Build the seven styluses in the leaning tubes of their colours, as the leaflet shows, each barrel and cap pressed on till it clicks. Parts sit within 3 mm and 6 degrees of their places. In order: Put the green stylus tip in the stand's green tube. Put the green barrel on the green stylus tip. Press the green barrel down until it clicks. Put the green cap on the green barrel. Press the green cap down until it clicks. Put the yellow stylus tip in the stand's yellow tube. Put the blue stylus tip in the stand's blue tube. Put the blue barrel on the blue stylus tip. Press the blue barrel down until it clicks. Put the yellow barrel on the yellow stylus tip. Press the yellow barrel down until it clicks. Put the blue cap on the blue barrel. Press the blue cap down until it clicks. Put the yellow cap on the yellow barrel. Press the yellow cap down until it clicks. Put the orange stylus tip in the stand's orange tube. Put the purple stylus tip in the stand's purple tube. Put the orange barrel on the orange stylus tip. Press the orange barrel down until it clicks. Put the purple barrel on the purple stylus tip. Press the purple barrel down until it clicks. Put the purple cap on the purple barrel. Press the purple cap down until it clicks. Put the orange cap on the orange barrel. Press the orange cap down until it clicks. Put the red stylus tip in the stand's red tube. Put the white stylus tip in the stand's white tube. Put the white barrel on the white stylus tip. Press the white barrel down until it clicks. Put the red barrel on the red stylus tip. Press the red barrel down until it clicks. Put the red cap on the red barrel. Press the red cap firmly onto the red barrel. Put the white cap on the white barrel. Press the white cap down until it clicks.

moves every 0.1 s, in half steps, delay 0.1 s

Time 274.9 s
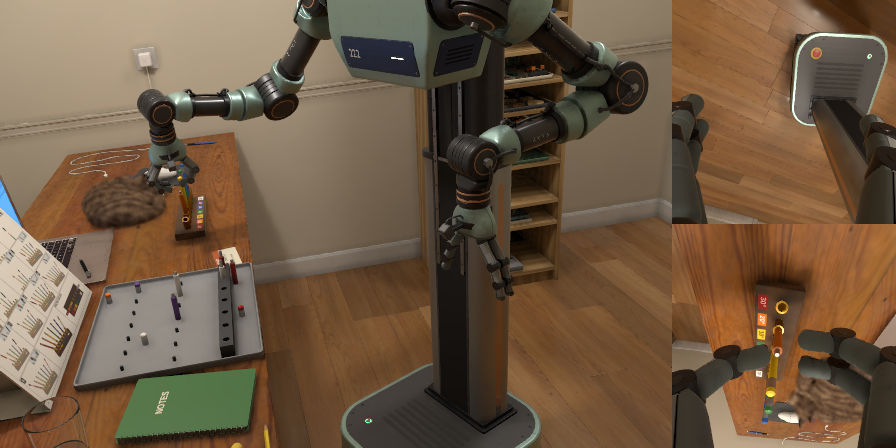C523 R384629626494595529408506462019t500482629i512518630m488518630e451583657 L550646512500600500443500582126t500575645i512426647m488426647e620570544

R513508390491490496500t500501501i500498501m500498501
R515512392491490496500t500501500i500499500m500499500
R516514393489490496500t500501501i500499501m500499501
R518516393489490496500t500501500i500499500m500499500
R518518393489490496500t500499500i500500501m500499500
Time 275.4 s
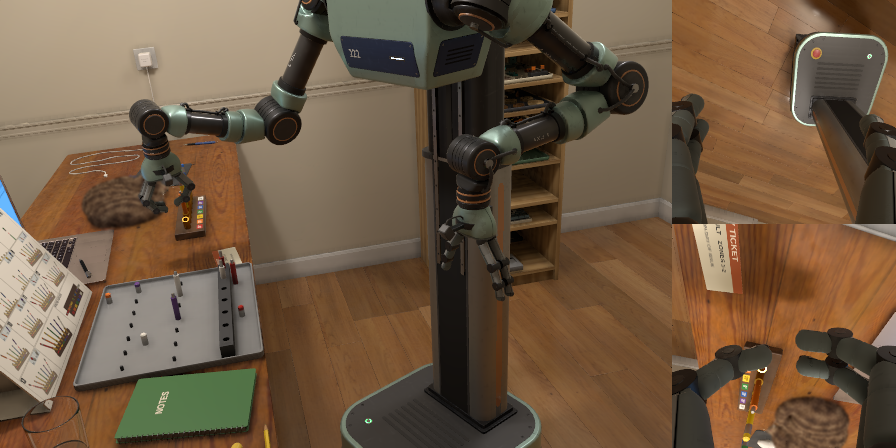C523 R387632597496598520412506453017t500482629i512516630m488517631e453592631 L550646512500600500443500582126t500575645i512426647m488426647e620570544

R518518395489488496500t500501500i500499500
R518518395489488496500
R520518394489490496500t500501500
R521520396489490498500
R521520398491490498500
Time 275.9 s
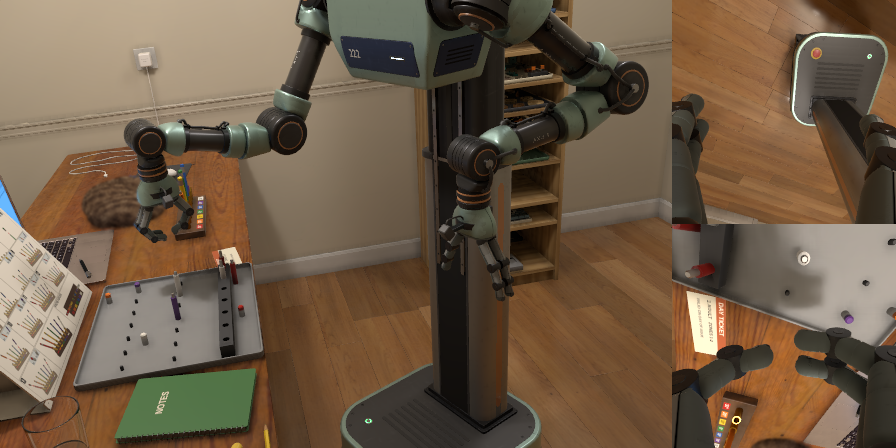C523 R392638567499599510417504444016t500483629i512516631m488516631e457593607 L550646512500600500443500582126t500575645i512426647m488426647e620570544

R523518398491490498500
R525518397491490498500
R526518403492490500500
R525516406492492500500
R520512429492494500500
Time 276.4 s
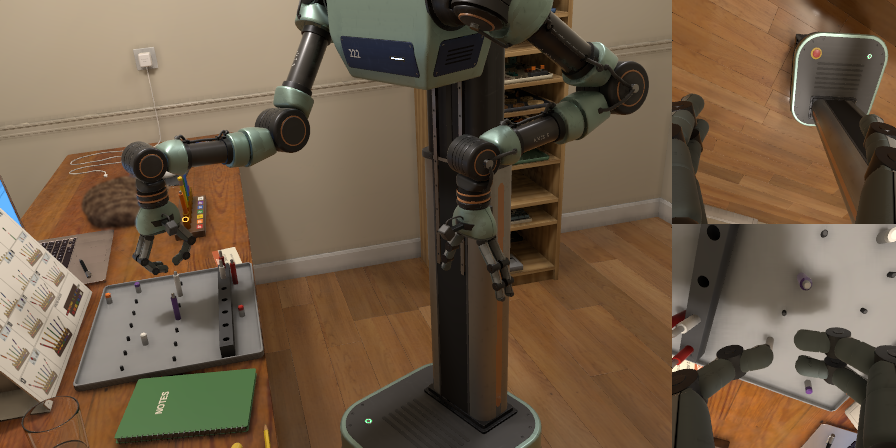C523 R399644539500600503423502436016t500483629i512516631m488516631e460588589 L550646512500600500443500582126t500575645i512426647m488426647e620570544

R514508456
R508504480
hold
hold
hold
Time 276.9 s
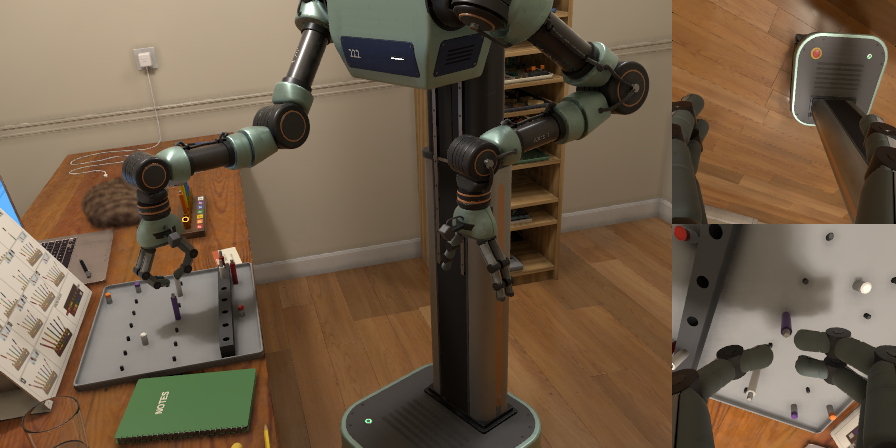C523 R401645530500600500424500435016t500483629i512516631m488516631e461584583 L550646512500600500443500582126t500575645i512426647m488426647e620570544

hold
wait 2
R499498504
hold
R500498502
hold
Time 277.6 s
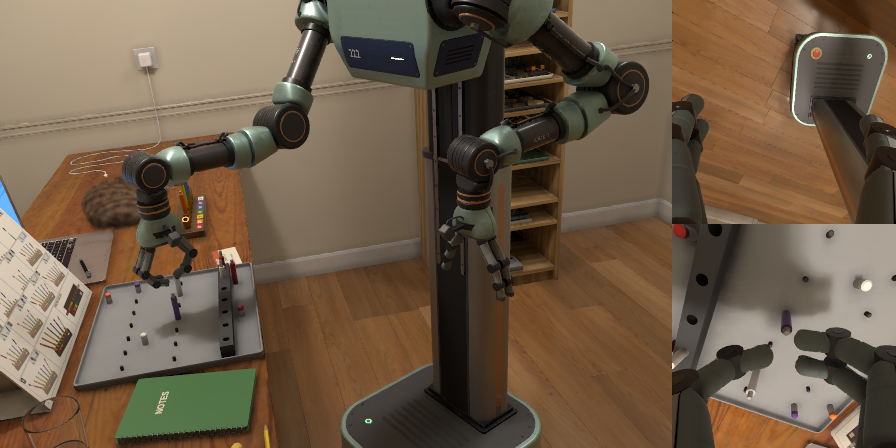C523 R401645531500600500424500435016t500483629i512516631m488516631e461584583 L550646512500600500443500582126t500575645i512426647m488426647e620570544

hold
R502510501500498500500
R502522501
R500534502
R500540502
R501542504
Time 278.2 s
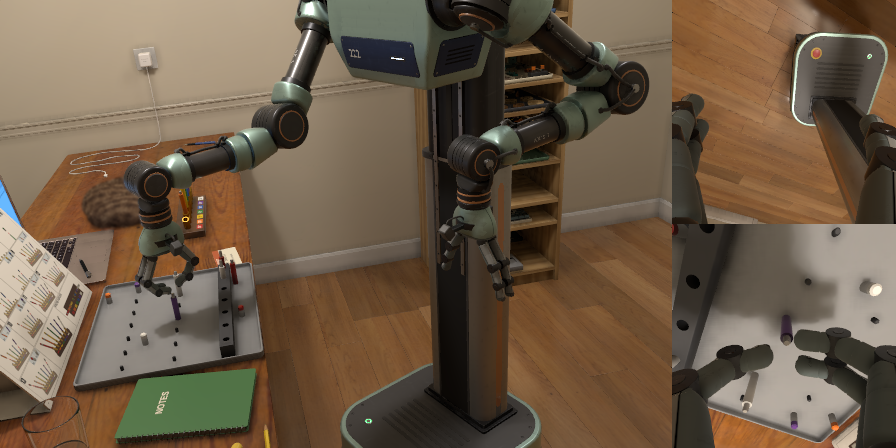C523 R401651531500600500425500434016t500483629i512516631m488516631e460584583 L550646512500600500443500582126t500575645i512426647m488426647e620570544

R500540502
R500536502
R500526502
R500512502
hold
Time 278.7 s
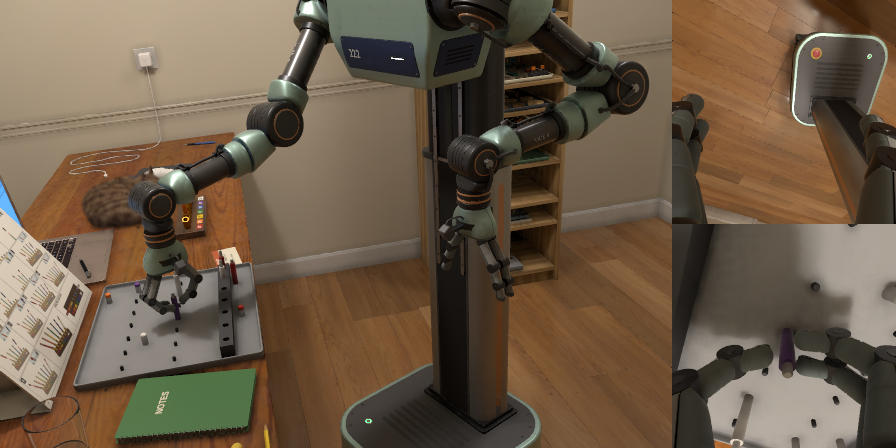C523 R401660531500600500425500434016t500483629i512516631m488516631e458583583 L550646512500600500443500582126t500575645i512426647m488426647e620570544

hold
Rt500504500i500496500m500496500
Ri500495500m500495500
Rt500504500i500495500m500495500
Rt500504500i500495500m500495500
Ri500495500m500495500
